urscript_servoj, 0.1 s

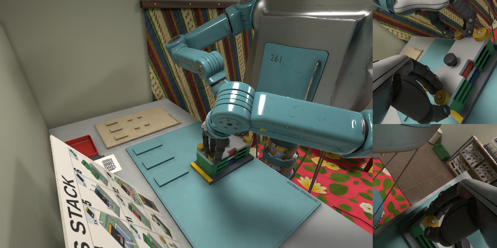R joints 65 35 -82 119 81 -61 -31, 310 -26 96, 0 0 -100, -30 95 0, 17, tips 10 31 124, 24 60 124, 6 65 125. L joints 63 20 -62 80 89 -79 -63, 457 28 98, 0 -1 -100, 37 93 0, 31, tips 15 -24 124, 24 -70 126, 7 -70 125. Torso joints 322. Base. Camera 752 323 443, -49 -70 -52, -82 57 0
servoj([1.1428, 0.6142, -1.4246, 2.0750, 1.4159, -1.0571, -0.5360]) # right
rq_move(210) # right
set_thumb([0.010, 0.031, 0.124]) # right
set_index([0.024, 0.060, 0.124]) # right
set_middle([0.006, 0.065, 0.125]) # right
servoj([1.1061, 0.3457, -1.0889, 1.3942, 1.5594, -1.3851, -1.0971]) # left
rq_move(174) # left
set_thumb([0.015, -0.024, 0.124]) # left
set_index([0.024, -0.070, 0.126]) # left
set_middle([0.007, -0.070, 0.125]) # left
set_torso([0.322])
set_base([0.000, 0.000, 0.0000])

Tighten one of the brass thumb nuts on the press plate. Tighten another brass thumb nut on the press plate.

servoj([1.1226, 0.6428, -1.4237, 2.1330, 1.2864, -1.0165, -0.3292]) # right
rq_move(252) # right
set_thumb([0.020, 0.059, 0.112]) # right
set_index([0.022, 0.050, 0.120]) # right
set_middle([0.005, 0.050, 0.119]) # right
servoj([1.1069, 0.3442, -1.0895, 1.3897, 1.5594, -1.3860, -1.0998]) # left
set_middle([0.007, -0.071, 0.126]) # left
set_base([0.000, 0.000, 0.0002])
